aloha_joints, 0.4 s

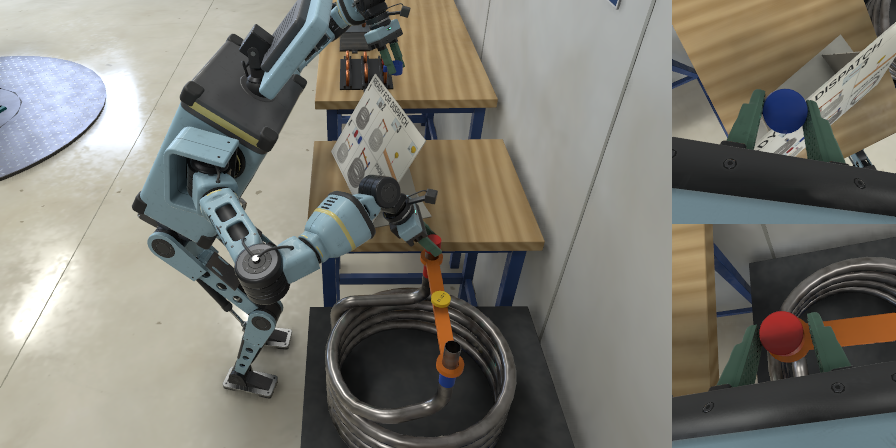R joints 109 55 -68 111 -117 72 39, 615 -254 146, 62 16 -77, 26 -97 1, 46. L joints 152 64 -78 115 -74 95 31, 458 275 340, 43 -20 -88, -44 -90 0, 37. Torso joints 339. Base. Camera 599 -1258 1027, -16 75 -64, 98 19 -2
[2.656, 1.110, -1.354, 2.014, -1.288, 1.650, 0.544, 0.34, 1.907, 0.967, -1.186, 1.929, -2.049, 1.262, 0.688, 0.41, 0.339, 0.000, 0.000, 0.000]

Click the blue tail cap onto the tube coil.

[2.656, 1.110, -1.354, 2.014, -1.288, 1.650, 0.544, 0.25, 1.917, 0.974, -1.179, 1.938, -2.036, 1.274, 0.685, 0.54, 0.339, 0.000, 0.000, 0.000]
